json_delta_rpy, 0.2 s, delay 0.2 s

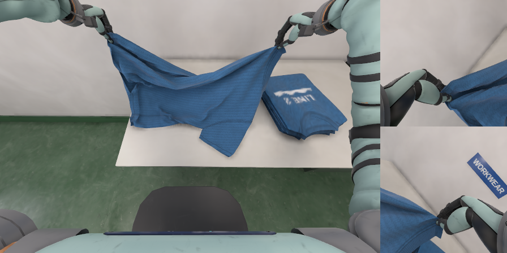R 589 -293 289, 25 2 -97, 96 10 25, 0, tips 15 37 102, 19 47 104, 7 44 104. L 630 266 292, 26 -3 -96, -96 12 -26, 0, tips 13 -34 105, 18 -43 106, 3 -38 106. Base. Head 0 50. Camera 156 0 512, 50 0 -86, 0 -100 0

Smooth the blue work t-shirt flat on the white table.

{"right": {"position": {"x": -10.5, "y": -1.2, "z": 35.7}, "rotation": {"roll": 0.1, "pitch": -1.7, "yaw": 0.0}}, "left": {"position": {"x": -16.6, "y": 0.5, "z": 36.0}, "rotation": {"roll": -0.3, "pitch": -1.9, "yaw": 0.1}}}
